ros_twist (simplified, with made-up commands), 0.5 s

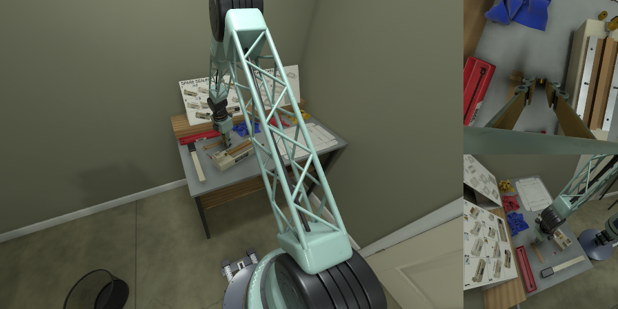R 864 -109 31, 5 -16 -99, -96 -28 0, 29. Camera 55 180 792, 65 -26 -71, -37 -93 0

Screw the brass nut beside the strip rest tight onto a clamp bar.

twist: {linear: {x: 0.001, y: -0.001, z: -0.002}, angular: {x: 0.00, y: 0.00, z: 0.03}}
gripper: {position: 0.010}
